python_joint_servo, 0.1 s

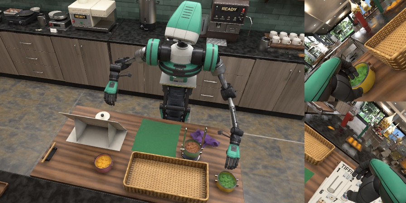R joints -21 53 39 130 58 -74 15, 400 -399 1135, 17 0 -99, 99 -1 17, 36, tips 15 21 125, 21 72 125, 4 73 125, -13 73 121, -27 75 110. L joints 15 34 -8 72 60 -29 -30, 591 377 887, 37 -6 -93, -91 17 -38, 28, tips 15 -25 124, 21 -68 126, 4 -68 125, -12 -69 122, -27 -71 109. Torso joints 386. Base. Camera 1402 19 2103, -73 -12 -67, -17 99 1
right.servo_j([-0.365, 0.933, 0.681, 2.270, 1.004, -1.297, 0.255])
right.gripper.move(0.036)
right.move_thumb(0.015, 0.021, 0.125)
right.move_index(0.021, 0.072, 0.125)
right.move_middle(0.004, 0.073, 0.125)
right.move_ring(-0.013, 0.073, 0.121)
right.move_little(-0.027, 0.075, 0.110)
left.servo_j([0.262, 0.592, -0.135, 1.262, 1.043, -0.505, -0.519])
left.gripper.move(0.028)
left.move_thumb(0.015, -0.025, 0.124)
left.move_index(0.021, -0.068, 0.126)
left.move_middle(0.004, -0.068, 0.125)
left.move_ring(-0.012, -0.069, 0.122)
left.move_little(-0.027, -0.071, 0.109)
torso.move(0.386)
base.move(0.000, 0.000, 0.000)

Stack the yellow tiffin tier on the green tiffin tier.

right.servo_j([-0.371, 0.922, 0.694, 2.263, 1.012, -1.295, 0.236])
right.move_thumb(0.015, 0.021, 0.124)
left.servo_j([0.252, 0.591, -0.131, 1.286, 1.011, -0.509, -0.490])
left.move_middle(0.004, -0.067, 0.125)
base.move(0.008, 0.028, -0.030)
